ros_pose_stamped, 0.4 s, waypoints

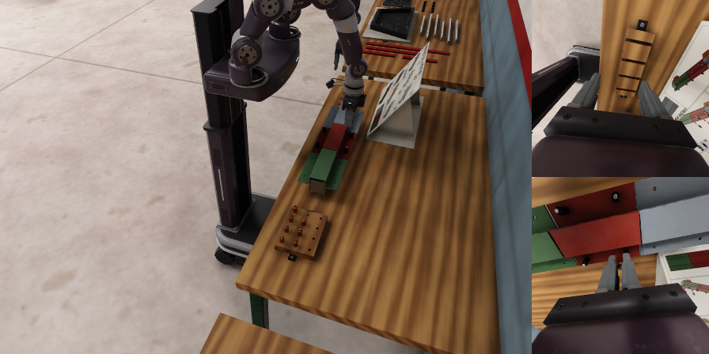R 398 -55 1025, 1 -1 -100, 1 100 -1, 12. L 295 341 1033, -1 0 -100, 100 0 -1, 68. Base. Camera 553 -1271 1855, -28 68 -68, 93 36 -2
right_pose: {position: {x: 0.3982, y: -0.0547, z: 1.0254}, orientation: {x: 0.005, y: 1.000, z: -0.004, w: 0.003}}
right_gripper: {position: 0.0118}
left_pose: {position: {x: 0.2948, y: 0.3405, z: 1.0332}, orientation: {x: -0.708, y: -0.706, z: 0.001, w: 0.002}}
left_gripper: {position: 0.0678}
base: {forward: 0.0000, left: 0.0000, turn_left: 0.000}

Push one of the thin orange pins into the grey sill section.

right_pose: {position: {x: 0.4131, y: 0.1110, z: 1.0175}, orientation: {x: 0.005, y: 1.000, z: 0.004, w: 0.003}}
right_gripper: {position: 0.0000}
left_pose: {position: {x: 0.2949, y: 0.3409, z: 1.0330}, orientation: {x: -0.708, y: -0.706, z: 0.001, w: 0.002}}
